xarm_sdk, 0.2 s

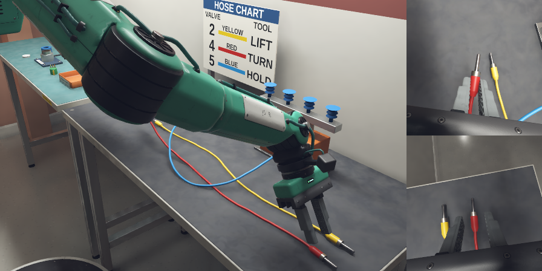R 446 -711 62, 0 -52 -85, -100 0 0, 34. L 452 -33 94, 16 48 -86, 94 -33 -1, 14. Base. Camera -83 -1027 581, 54 70 -47, 79 -61 0
right.set_servo_cartesian([446.1, -710.6, 61.7, 179.9, -31.4, -89.7])
right.set_gripper_position(259)
left.set_servo_cartesian([451.8, -32.9, 93.8, -179.6, -30.6, 70.4])
left.set_gripper_position(105)
base.move(0.0, 0.0, 0.0)

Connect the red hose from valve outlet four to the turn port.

right.set_servo_cartesian([449.2, -704.1, 43.1, 180.0, -32.0, -92.3])
left.set_servo_cartesian([451.6, -32.6, 93.9, -179.6, -30.6, 70.4])
left.set_gripper_position(0)
base.move(0.2, 0.0, 0.0)
